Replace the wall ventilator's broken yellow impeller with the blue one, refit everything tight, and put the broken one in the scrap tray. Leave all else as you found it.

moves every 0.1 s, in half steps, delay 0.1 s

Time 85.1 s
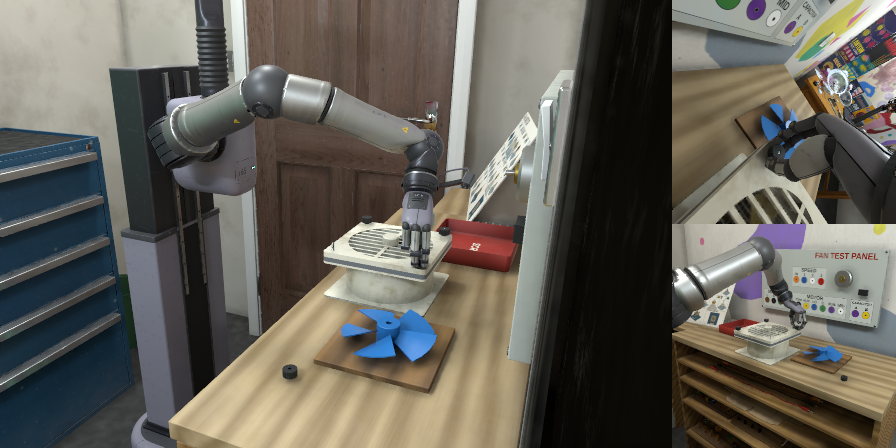C519 R532590463500600500494500400015t513525605i520552605m505552605r492534552e460518479

R498496501500376500500
R498496501500378500500r500500498e416500435
R499496504500378500500
R498498501500382500500r500500498
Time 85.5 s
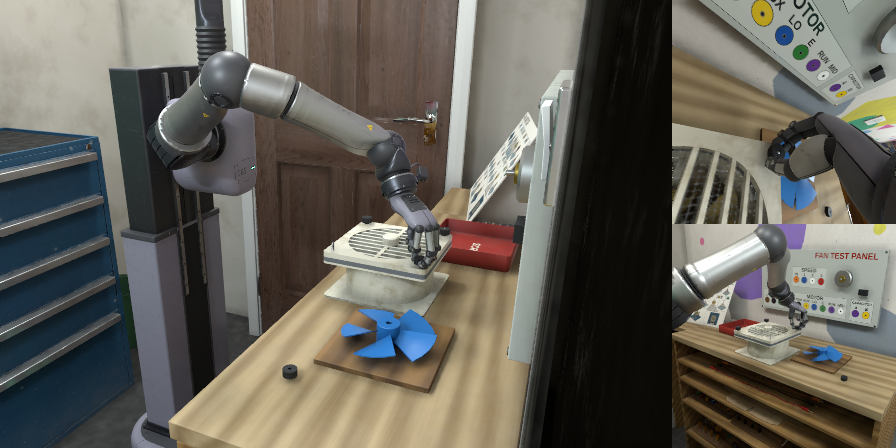C519 R532590463499600500565501424015t513525604i520552605m505552605r492534550e446516468

R498498501501388498500e440542448
R499498502501396498500
R499496502501404498500m500493497r500501499
R500496500498406499500
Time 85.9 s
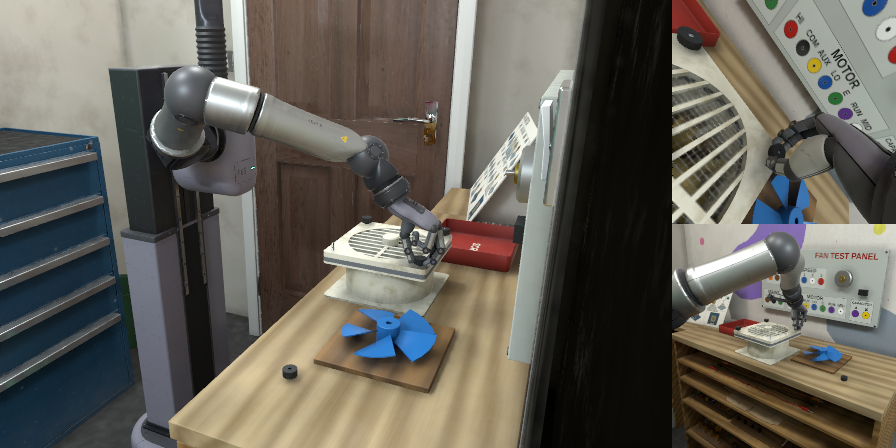C519 R531590463499600500598501482014t512526604i520553605m505553605r492534548e437524460

R500498500498404499500
R499498502500396500500
R499498502501388498500r500501499
R499498502501382498500e569558521
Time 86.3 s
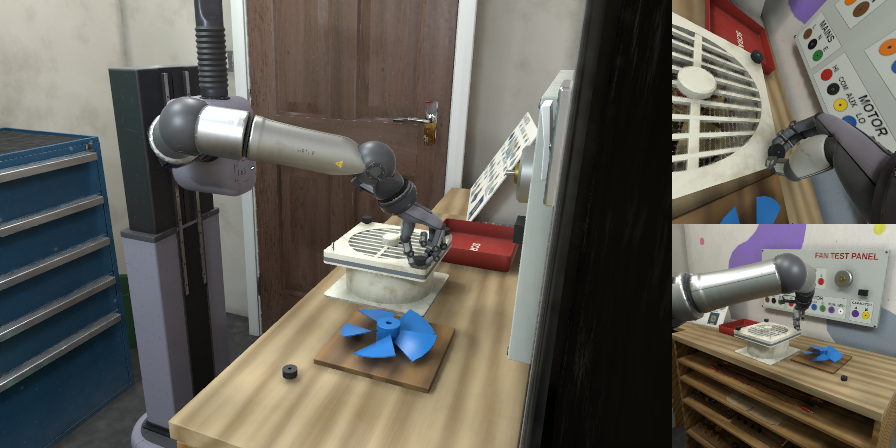C519 R531590463499600500591501541014t513526604i520553605m505553605r492535548e440536458

R499498502501380498500
R499498502501390498500
R499498502500404500500
R499498504500434500500
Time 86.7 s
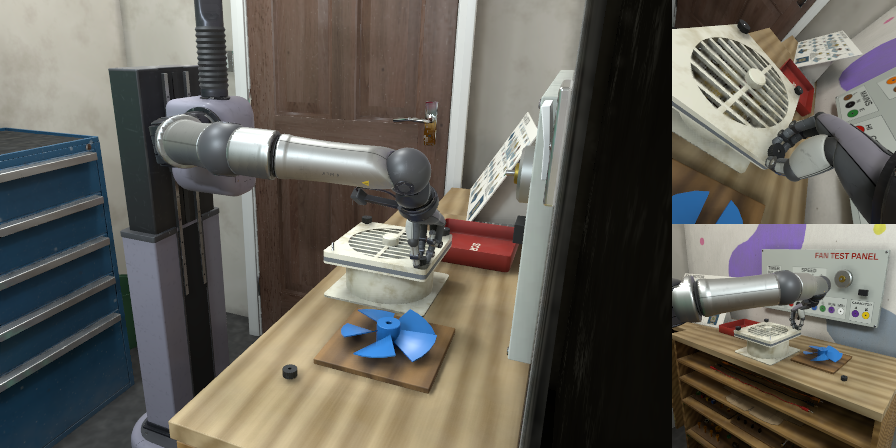C519 R532590463500600500543500590014t513526604i520553605m505553605r492536547e458543467

hold
Rt499514496m500494498
hold
hold
